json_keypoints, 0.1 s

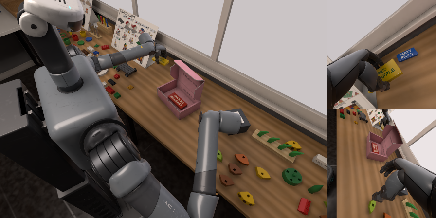R 476 -173 985, -3 -7 -100, 48 87 -7, 67, tips 17 5 124, 27 88 125, 6 89 125, -16 89 121. L 616 480 901, 4 -3 -100, -94 -34 -3, 50, tips 17 -11 123, 26 -77 124, 6 -78 124, -15 -78 121. Base. Camera 78 -450 1710, 32 53 -79, 86 -52 0
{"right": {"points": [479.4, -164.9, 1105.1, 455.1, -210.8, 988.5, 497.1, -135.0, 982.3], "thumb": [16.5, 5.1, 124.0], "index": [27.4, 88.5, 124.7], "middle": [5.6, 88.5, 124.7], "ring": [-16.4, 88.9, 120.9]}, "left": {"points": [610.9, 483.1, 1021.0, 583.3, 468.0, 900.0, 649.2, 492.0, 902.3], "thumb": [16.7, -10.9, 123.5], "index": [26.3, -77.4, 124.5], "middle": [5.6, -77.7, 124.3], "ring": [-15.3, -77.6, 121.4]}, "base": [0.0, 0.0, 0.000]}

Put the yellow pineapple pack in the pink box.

{"right": {"points": [479.3, -164.9, 1105.1, 455.0, -210.9, 988.5, 497.1, -134.9, 982.3], "thumb": [16.6, 5.2, 124.0], "index": [27.6, 88.6, 124.8], "middle": [5.6, 89.1, 124.6], "ring": [-16.4, 88.8, 120.9]}, "left": {"points": [600.3, 480.6, 1023.3, 579.7, 467.9, 902.5, 631.5, 486.9, 904.3], "thumb": [16.9, -22.8, 122.6], "index": [26.3, -71.4, 123.8], "middle": [5.6, -74.0, 123.7], "ring": [-15.2, -75.7, 121.2]}}
